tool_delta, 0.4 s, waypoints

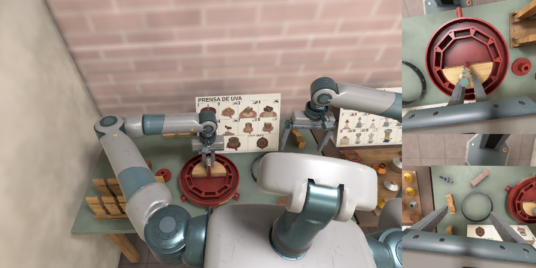R 357 675 574, 0 100 0, -99 0 12, 128. L -3 818 610, 0 100 0, -100 0 -1, 21. Base. Camera 925, -3 71 70, 100 5 0

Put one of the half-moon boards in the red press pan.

R500500500 L500500512500500500479 B500500500
